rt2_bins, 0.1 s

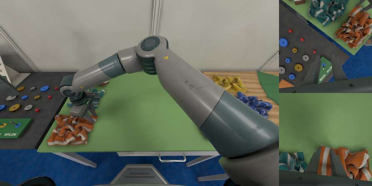R 426 274 819, 0 0 -100, -99 16 0, 28. L 447 571 1027, 0 0 -100, -69 -72 0, 31. Base. Head 0 48. Camera 133 5 1367, 67 0 -75, 0 -100 0

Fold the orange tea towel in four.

0 128 128 128 128 128 128 199 128 128 128 128 128 128 193 128 128 128 128 128
